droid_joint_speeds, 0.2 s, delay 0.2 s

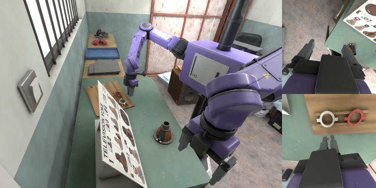R joints 133 70 32 125 -66 -82 68, 402 -306 66, 0 -1 -100, 5 -100 1, 14. L joints 152 18 10 84 3 -85 32, 550 299 281, 0 0 -100, 0 -100 0, 94. Torso joints 724. Base. Camera 813 385 638, -48 -66 -58, -84 54 7

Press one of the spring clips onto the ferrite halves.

[-0.25, -0.93, 0.46, 0.02, 0.12, 0.29, 0.53, 1.00, 0.01, 0.00, 0.00, 0.00, 0.00, -0.01, 0.00, 0.00, -0.003, 0.000, 0.000, 0.00]
